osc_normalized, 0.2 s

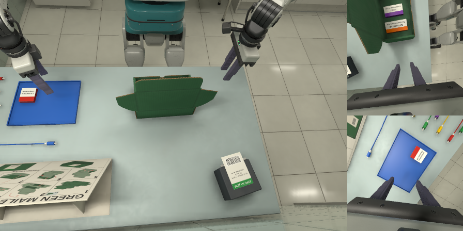R 477 -416 118, 0 1 -100, -93 -37 0, 79. L 482 251 169, 0 -9 -100, -100 -4 0, 36. Base. Camera 923 -36 781, -40 11 -91, 7 99 9

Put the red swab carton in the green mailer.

[-0.002, -0.255, -0.001, 0.008, 0.006, -0.226, -0.23, 0.000, 0.000, 0.000, 0.000, 0.000, 0.000, 0.43, 0.000, 0.000, 0.000]
